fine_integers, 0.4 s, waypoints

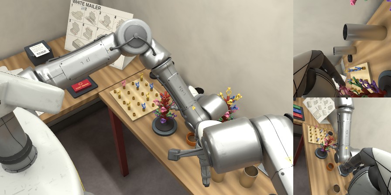R 388 -198 389, 0 0 -100, 71 70 0, 104, tips 9 -10 133, 25 112 135, 7 113 135, -11 113 131. L 620 127 155, -41 65 -64, -82 -57 -6, 7, tips 16 -35 134, 17 -68 135, 7 -48 70, -11 -45 62. Base. Camera 69 -405 960, 43 56 -71, 77 -64 -3
38781,-19755,38855,12159,28957,-23,10370,876,-1001,13306,2488,11228,13491,651,11270,13534,-1136,11310,13134,62016,12734,15533,-22374,11330,10024,691,1601,-3507,13408,1657,-6798,13492,695,-4838,6956,-1144,-4549,6209,0,0,0

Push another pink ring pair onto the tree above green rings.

38772,-19775,38854,12158,28950,-41,10370,877,-993,13308,2491,11221,13493,655,11266,13535,-1140,11305,13136,61837,12936,15191,-22224,11249,10193,0,1401,-4206,13209,1740,-6157,13317,689,-4788,6998,-1095,-4509,6238,1,1,0
